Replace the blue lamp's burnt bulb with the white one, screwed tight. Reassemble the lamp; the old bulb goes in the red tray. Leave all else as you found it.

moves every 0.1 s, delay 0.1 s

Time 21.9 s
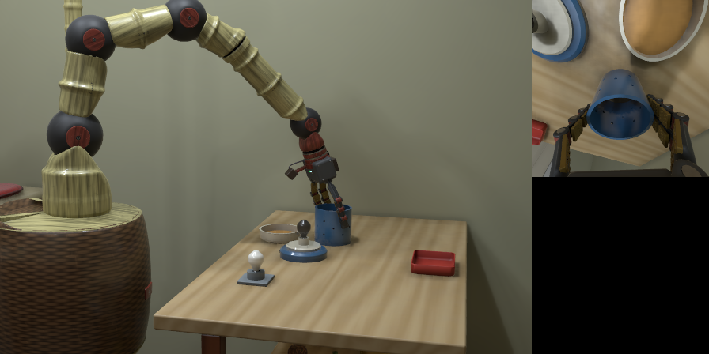C510 R548612746530595511466500594099e449480710

R498499499
hold
R498500499500500500521
hold
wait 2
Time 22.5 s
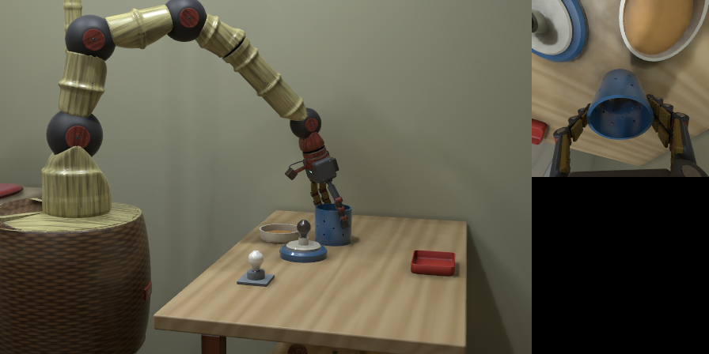C510 R548612746530595511466500594100e449480710

R499498499
hold
hold
hold
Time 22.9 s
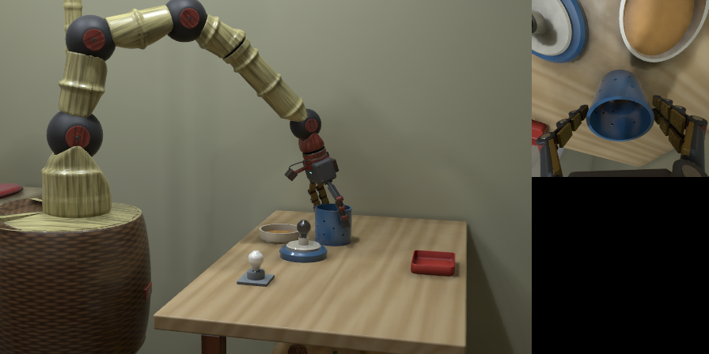C510 R547612746530595511466500594120e450480710

R497492498
R495485498
R491473496
R487464494500501501460
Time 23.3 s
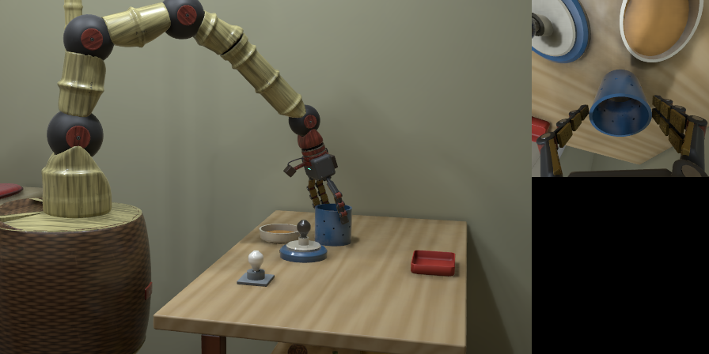C510 R546608745531595511466500594120e448478709

R484463487500505503460
R483471480500510505460
R484482475500514506500
R486491474500516507460
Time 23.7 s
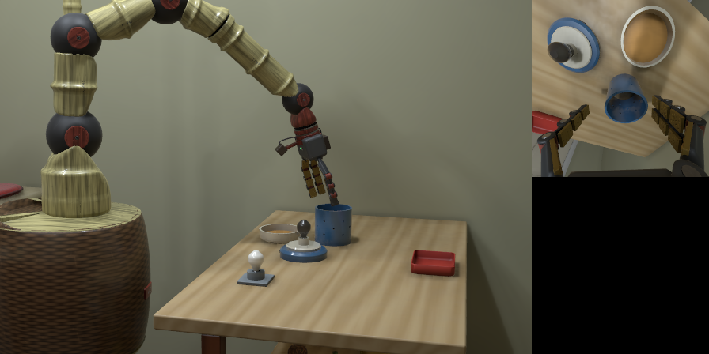C510 R540595739528596508476498597117e440470705

R487497473500517508460
R487497473500518508460
R486496474500518508460
R485496474501517507468
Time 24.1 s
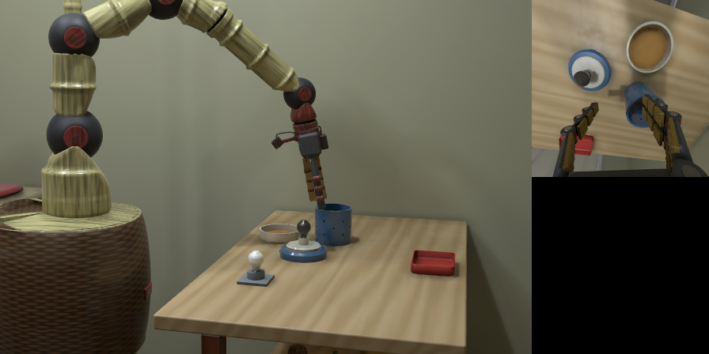C510 R535594728518598503502497600084e438467702

R485496474501517507500
R486496473500517508500
R487497473500517508500
R487498475500516507500
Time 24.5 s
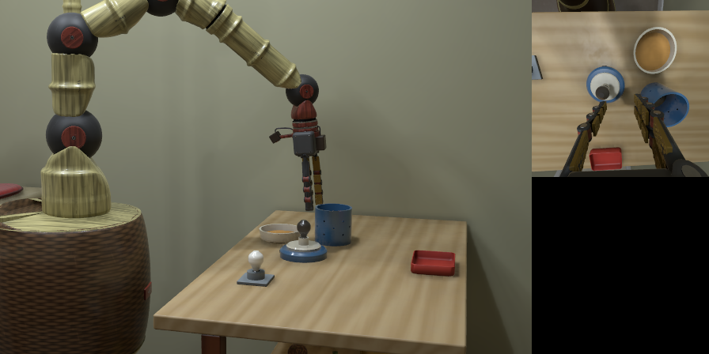C510 R529593717508600501527497596056e438465698

R489497479500513506500
R491496485500509504500
R495497492499505502500
hold
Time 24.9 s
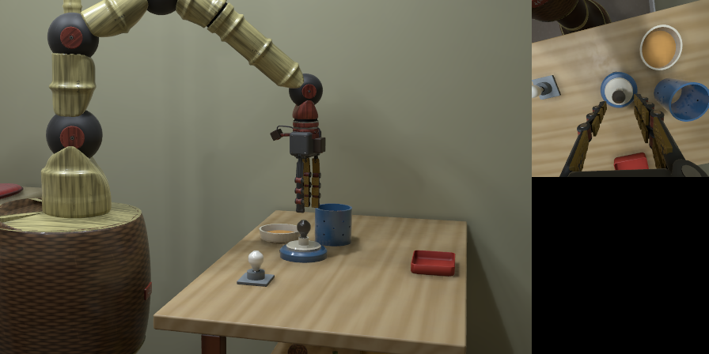C510 R525592709501600501544499590056e438465695

R499499500500500501500
Re502506500
hold
hold
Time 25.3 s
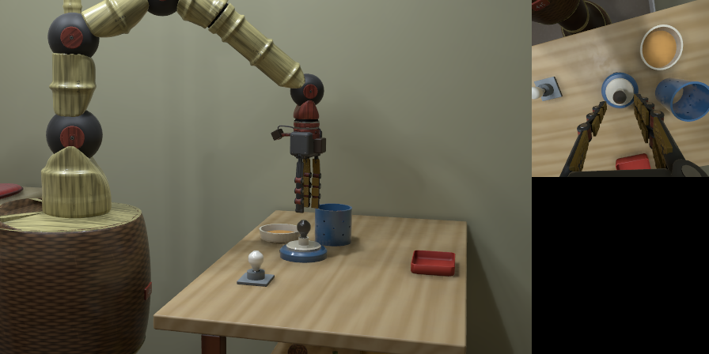C510 R525592709500600500544500590056e438465695

R498502499500500499490
R498508499
R497515499500500500500
R497521499
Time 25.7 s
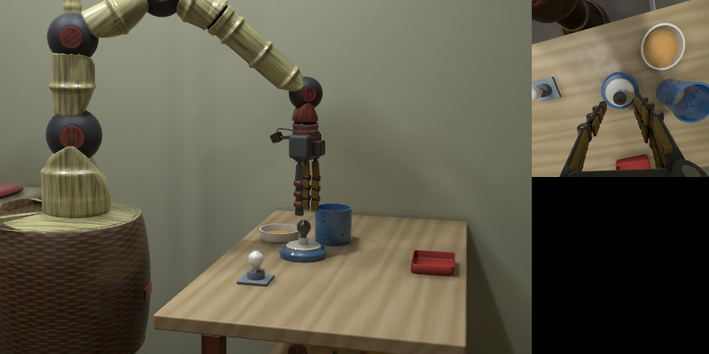C510 R525595709500600500544500590055e439466695

R498523499
R498521499
R498515499
R498509499500500500483
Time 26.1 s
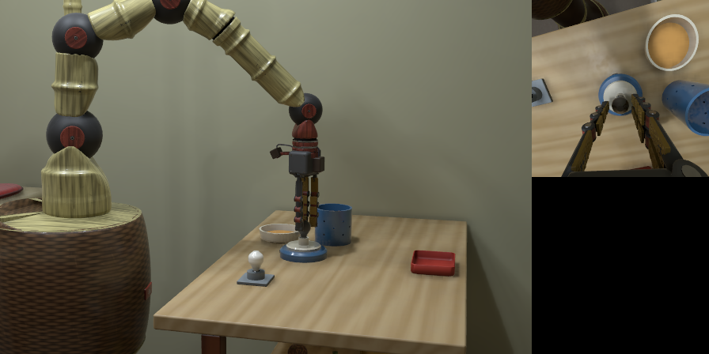C510 R524605709500600500544500590046e443470696

R499504499
R499501499
hold
hold
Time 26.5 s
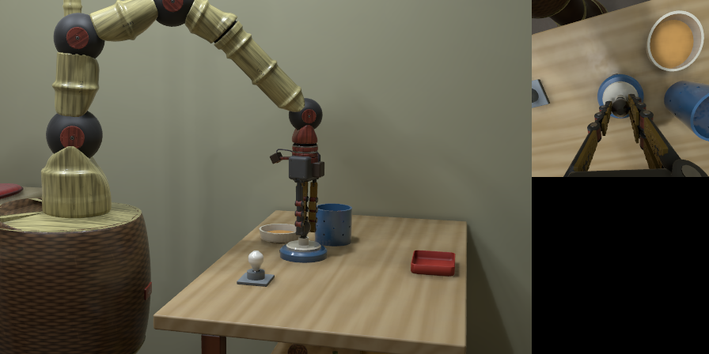C510 R524607709500600500544500590033e444471696

R499499499500478500500
R499499499500457500500
R499499499500448500500
R499499499500448500500
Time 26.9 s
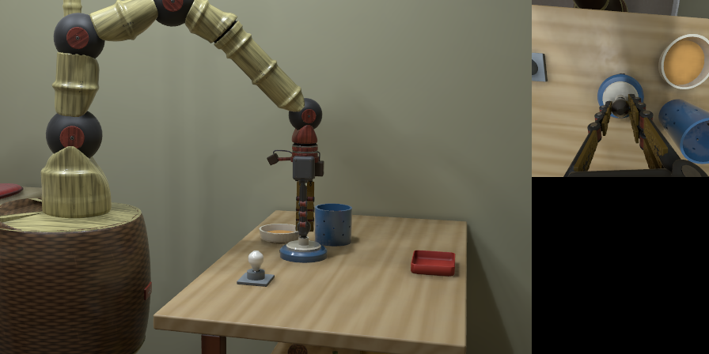C510 R525607709500600500515500599033e444471696

R498499499500448500500
R498499499500448500500
R498499499500448500500
R498499499500448500500
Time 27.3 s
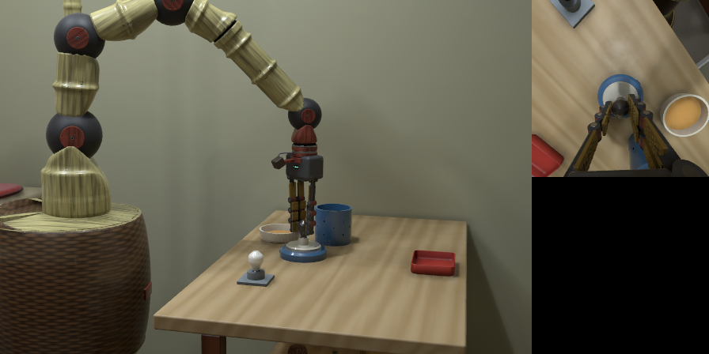C510 R525607709500600500433500574033e444471696

R499499498500448500500
R499499498500448501500
R499499498500448501500
R498499498500448500500
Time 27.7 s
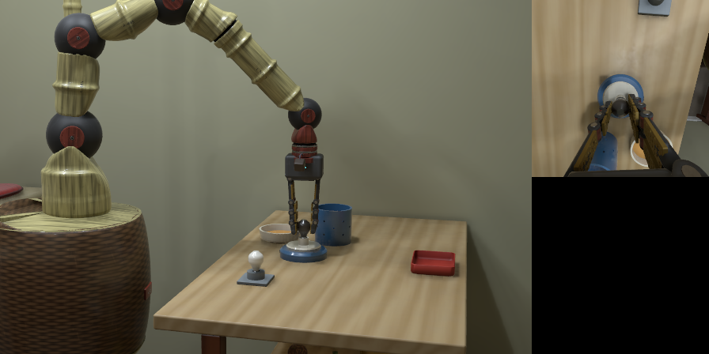C510 R525607709500600500400500506033e444470696

R498499498500449500500
R499499499500449500500
R499499498500448500500
R499499498499448500500
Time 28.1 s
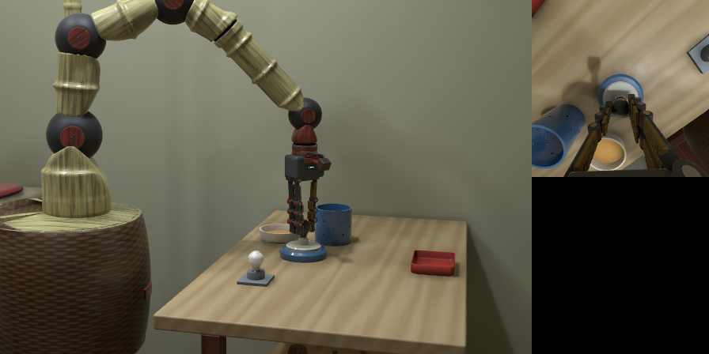C510 R524607709500600501425500434033e445470696

R499499498499448500500
R499499498500451500510
R499499498500468500500
R499499498499487500500
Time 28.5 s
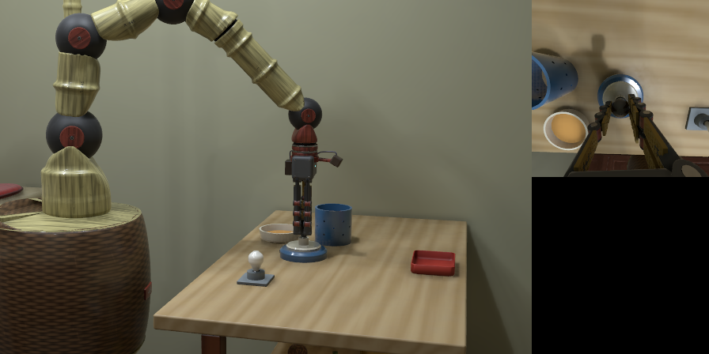C510 R524607709500600501481501402033e445470696

hold
hold
R499498500
hold
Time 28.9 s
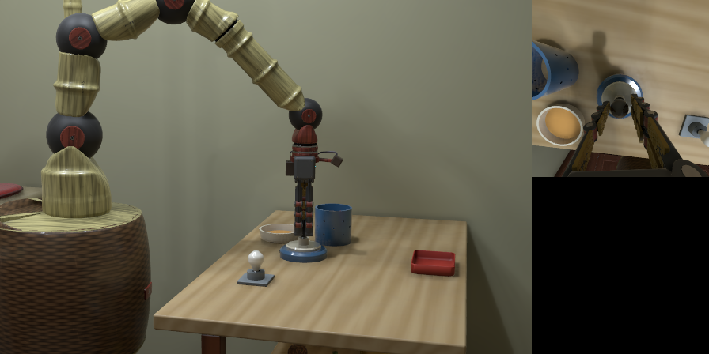C510 R524607708500600500493500400043e445470696

hold
hold
R499498499501523500500
R499498499501546499500
R498499499500554499500
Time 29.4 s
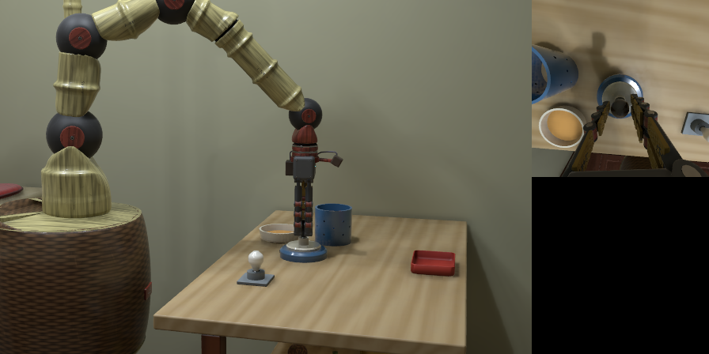C510 R525607709500600500480500402043e445470696

R498498500500555500500
R499498500500556500500
R500498499500556500500
R499499499500555500500
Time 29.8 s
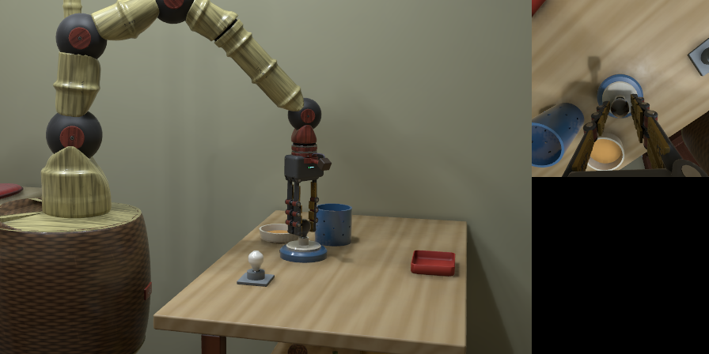C510 R524607709500600500414500448043e445470696

R499498499500555500500
R499498499500555500500
R499498499500555500500
R498499499500555500500
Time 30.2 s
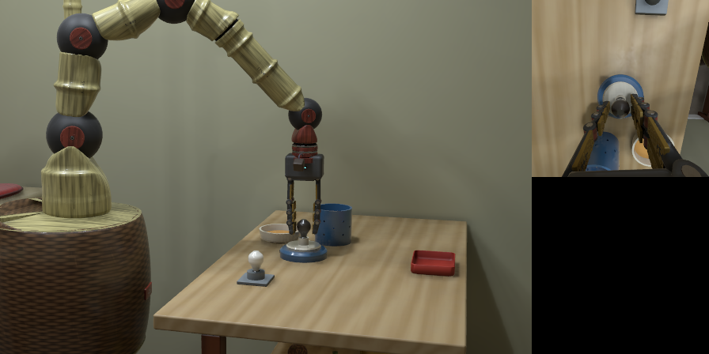C510 R525607709500600500404500528043e445469696

R499499499500556500500
R499498499500556500500
R499498499500555499500
R499498499500555499500
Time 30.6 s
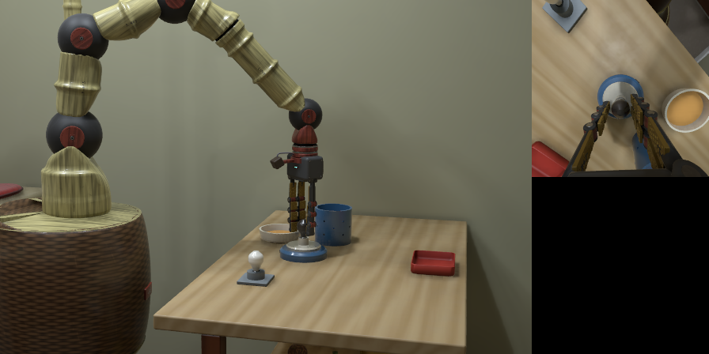C510 R524607709500600500457500590043e446469696

R498498499500555500500
R498498499501555500500
R499498499501555500500
R499498499500556500500
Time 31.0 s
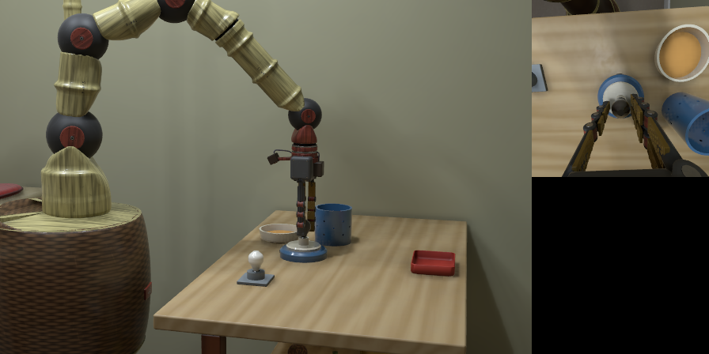C510 R524607709500600500537500593043e445469696

R499498499500556500500
R499498500500555500500
R499498499500555500500
R498499499500555500500
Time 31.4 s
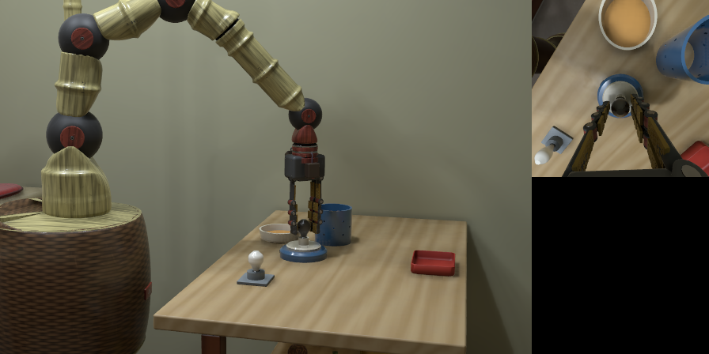C510 R525607709500600500594500535043e446469696

R498499499500555499500
R499499499500555499500
R499498500500556500487
R499498500500556500500
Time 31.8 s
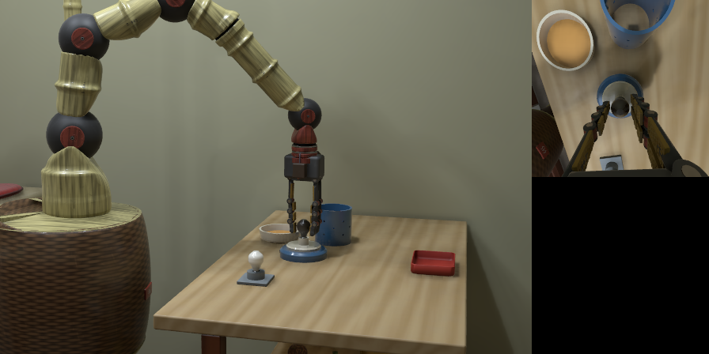C510 R524607709500600500593500464043e446469696

R499498499500551500500
R498499499500532500500
hold
R499498499500502499500
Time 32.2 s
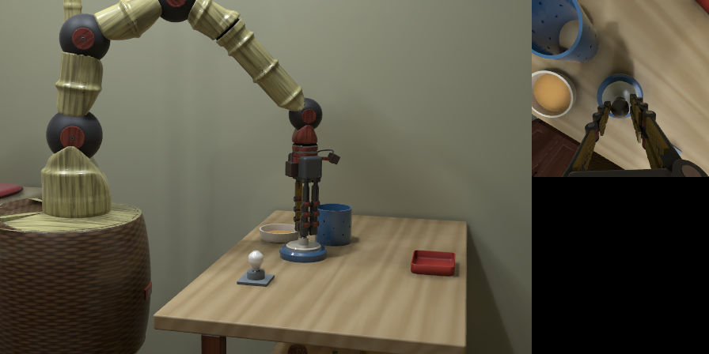C510 R524607709500600500540500408035e446469696

Re494515499
Re495515498
R499498499500499500496
hold
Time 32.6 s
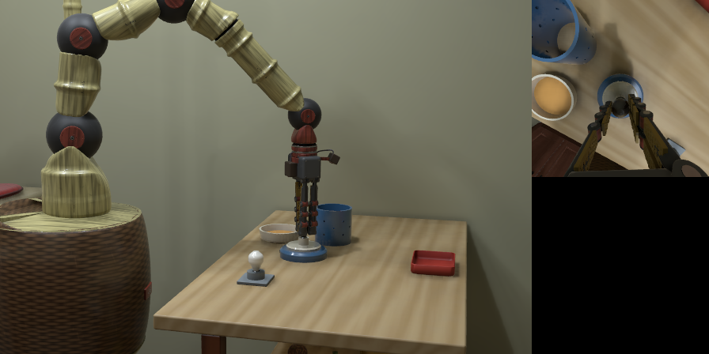C510 R524607709500600500538500407033e445469696

R499498499500500500500
hold
R499498499500496500500
R499498499500477500500
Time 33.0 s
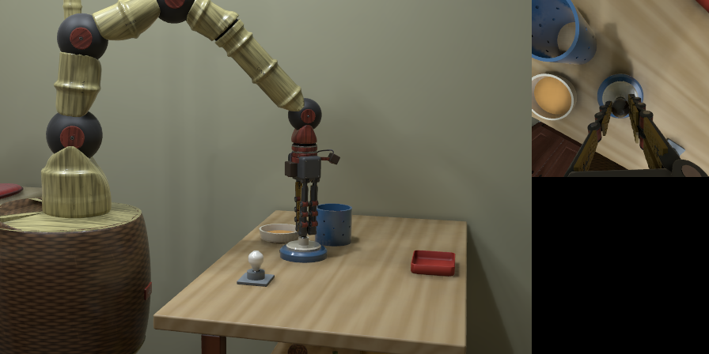C510 R524607709500600500538500408032e445469696

R499498499500457500500
R499498499500447500500
R499498499500445500500
R499498499500445500500
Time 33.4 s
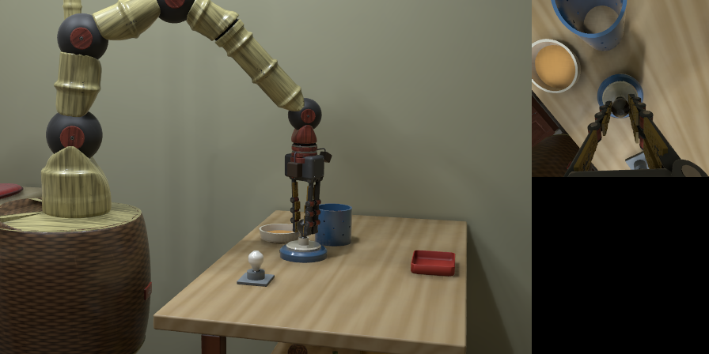C510 R524607709500600500580500440032e445469696

R499498499500445500500
R499498499500445500500
R499498499500445500500
R499498499500445500500
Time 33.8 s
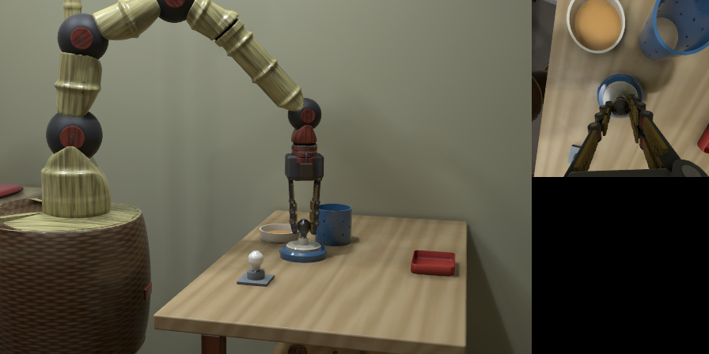C510 R524607709500600500598500519032e445469696

R499498499500444500500
R499498499500444500500
R498498499500445500500
R498498499500445500500
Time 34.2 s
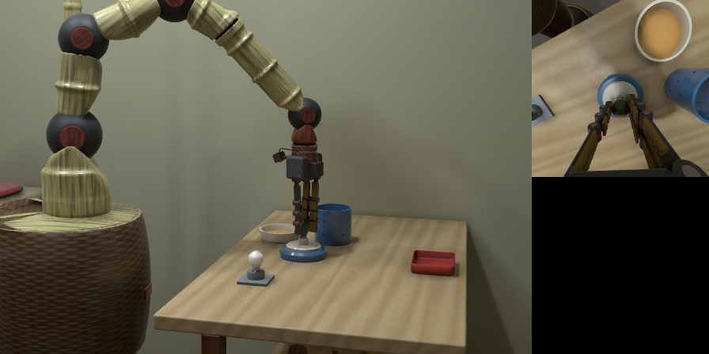C510 R525607709500600500552499585032e446469696

R498498499499445500500
R498498499499445500500
R498498499499445500500
R498498499499445500500
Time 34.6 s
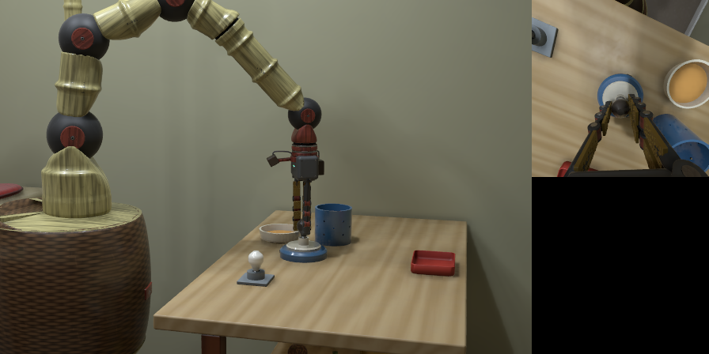C510 R525607709501600500483500599032e445468696

R498498498499445500500
R498498498499445500500
R498498498499445500500
R498498498499445500500
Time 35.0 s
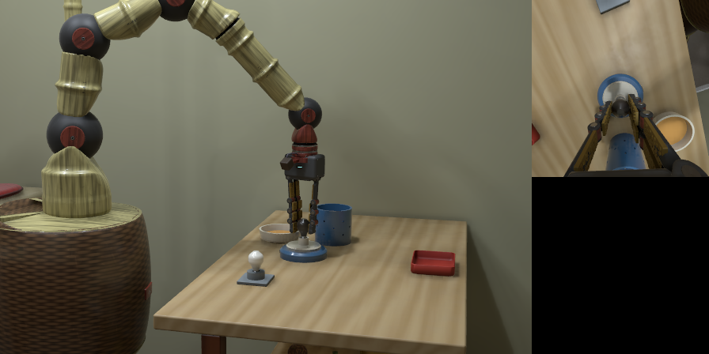C510 R525607709500600501411500545032e446468696

R498498498500444500500
R499498498500444500500
R499498498500445500500
R499498498500445500500
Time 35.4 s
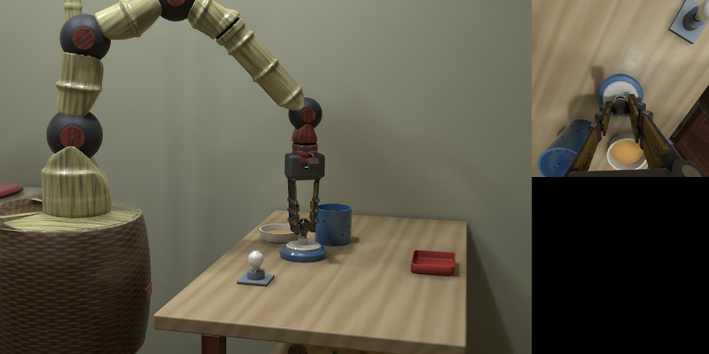C510 R524607709500600500406500465032e446468696

R499498498500445500500
R499498498500445499500
R499498498500448499510
R499498498500466500500
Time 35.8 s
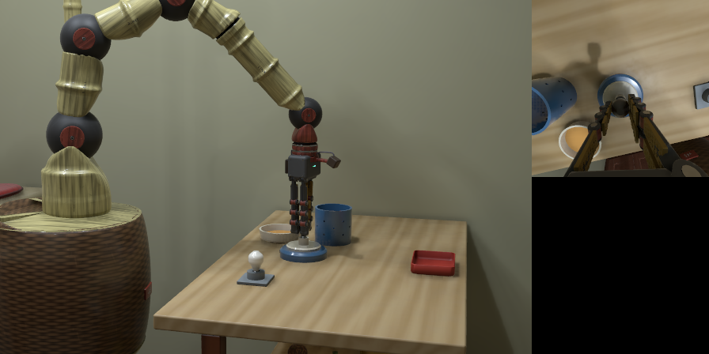C510 R524607709500600500462500407032e446468696

R499498498500486500500
hold
R499498499
hold
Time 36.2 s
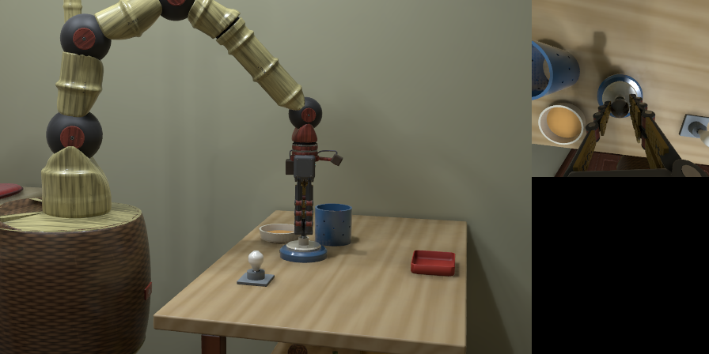C510 R524606708500600500493500400041e446468696

hold
hold
hold
R499499499500523500500
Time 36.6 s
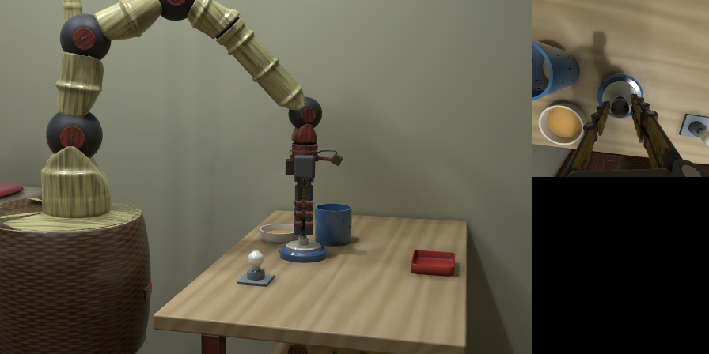C510 R524606709500600500493500400043e446468696

R499499499500546500500
R499498499500555500500
R499498499500555499500
R498498499500555499500
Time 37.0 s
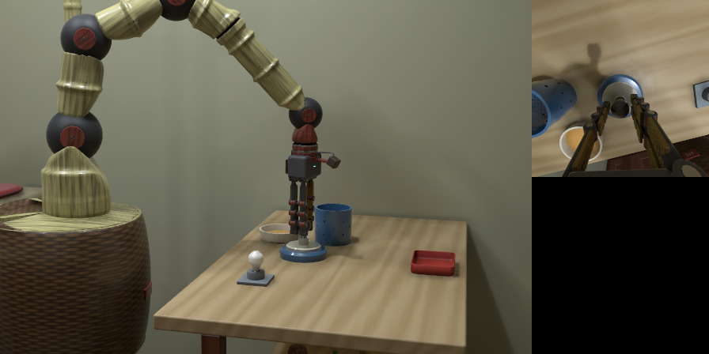C510 R525607709500600500442500418043e446468696

R498498499500555500500
R499498499500556500500
R500498499500556500500
R500498500500555500500
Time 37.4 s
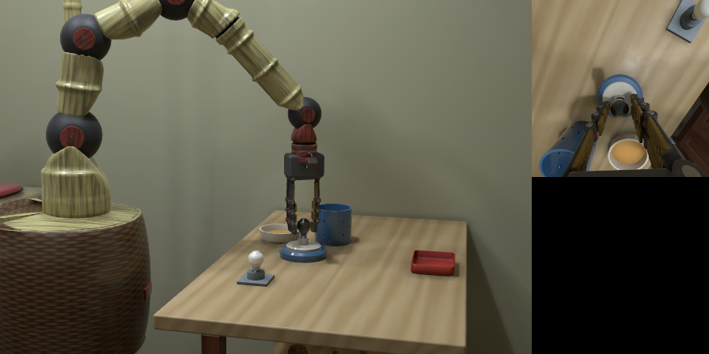C510 R524606709500600500401500488043e446468696

R499498499500555500500
R499498499500555500500
R499498499500556500500
R499498499500556500500
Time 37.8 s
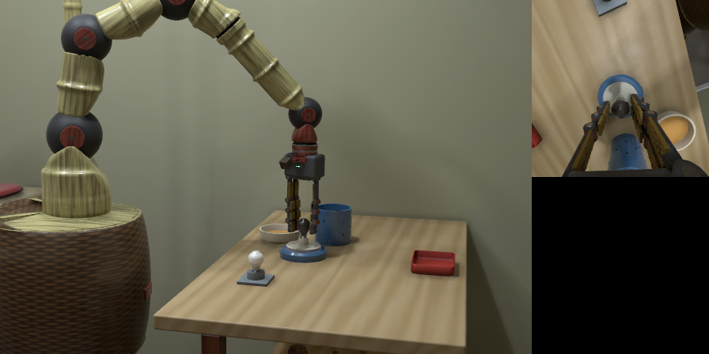C510 R524606709500600500424500565043e446468696

R498498499500555499500
R498498499500555499500
R499498499500555500500
R499499499501555500500
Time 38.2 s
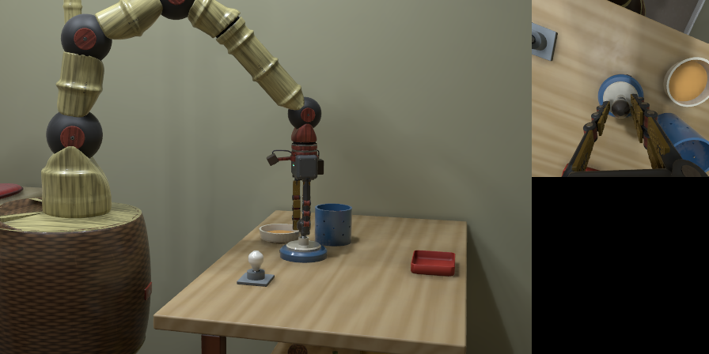C510 R524606709500600500497500600043e446467696

R499499499501556500500
R499498499500556500500
R499498500500555500500
R498499500500555500500
